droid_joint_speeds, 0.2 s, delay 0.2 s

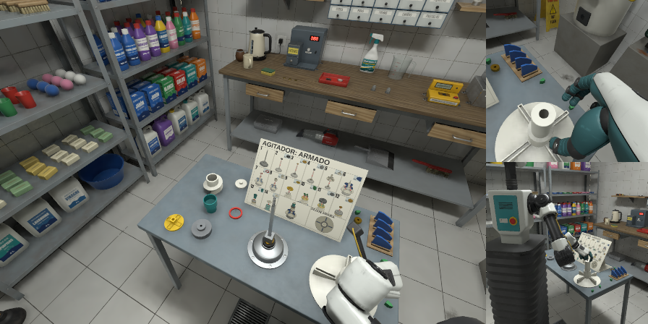R joints -36 27 128 -21 -93 128, 221 -426 204, 36 -10 -93, -26 -96 0, 58, tips 15 10 124, 24 83 125, 6 83 125, -10 41 66, -22 39 60. Torso joints 455. Base. Head -18 42. Camera 68 -30 845, 71 -23 -67, -31 -95 0

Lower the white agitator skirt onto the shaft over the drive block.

[0.17, -0.10, -0.31, -0.05, 0.18, -0.05, 0.39, 0.000, 0.000, 0.000, 0.000, 0.000, 0.000, 0.000, 0.000, 0.000, 0.000, 0.000, 0.000, 0.000, 0.000, 0.000, 0.000, 0.000, 0.000, 0.00, 0.00, 0.00]
